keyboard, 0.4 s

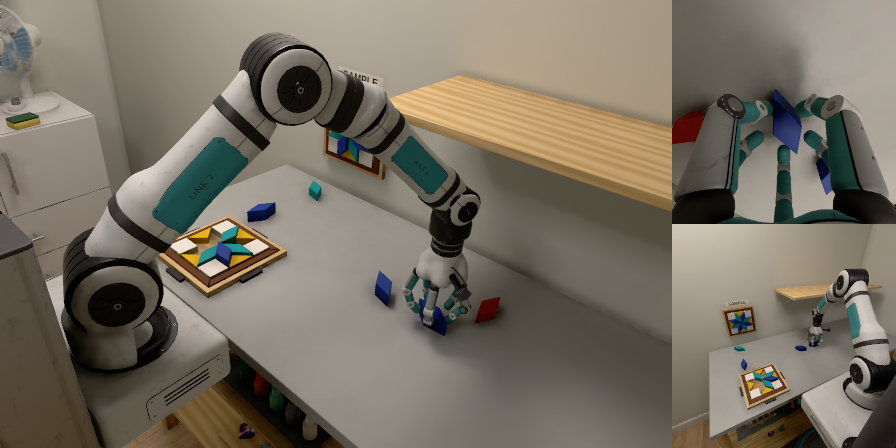R 231 684 790, 0 100 0, -73 0 69, 54, tips 0 -35 147, 33 -11 146, 20 28 147, -21 28 146, -33 -11 146. Base. Camera 722, 2 52 85, 100 -4 0

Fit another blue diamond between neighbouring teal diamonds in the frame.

> d1 w1 x10 thumb 0 6 0 index -3 1 0 middle -4 -4 0 ring 3 -3 0 little 4 2 0
